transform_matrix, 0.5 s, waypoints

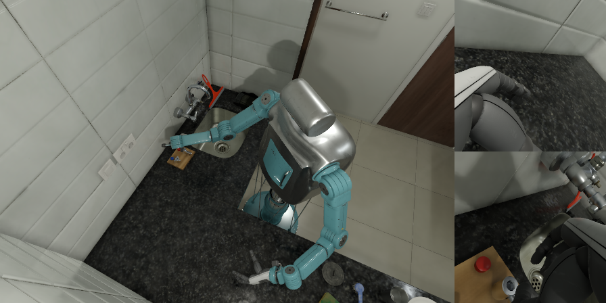R 469 -470 73, 0 0 -100, -56 -83 0, 18, tips 17 24 106, 17 70 108, 6 44 74. L 443 308 162, 23 -89 -39, -88 -36 31, 96, tips 15 12 123, 21 -106 124, 4 -106 125. Base. Camera 586 450 1368, -23 -50 -84, -91 41 0
right matrix: 0.830 -0.558 0.002 0.469 -0.558 -0.830 0.001 -0.470 0.001 -0.002 -1.000 0.073; gripper: 0.018; thumb: 0.017 0.024 0.106; index: 0.017 0.070 0.108; middle: 0.006 0.044 0.074
left matrix: 0.420 -0.877 0.232 0.443 -0.270 -0.365 -0.891 0.308 0.866 0.312 -0.390 0.162; gripper: 0.096; thumb: 0.015 0.012 0.123; index: 0.021 -0.106 0.124; middle: 0.004 -0.106 0.125
base: 0.000 0.000 0.000

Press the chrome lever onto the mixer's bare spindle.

right matrix: 0.830 -0.558 0.003 0.473 -0.558 -0.830 0.001 -0.465 0.002 -0.002 -1.000 0.025; thumb: 0.017 0.023 0.106; index: 0.017 0.070 0.107
left matrix: 0.420 -0.877 0.232 0.443 -0.269 -0.365 -0.891 0.308 0.866 0.312 -0.390 0.162
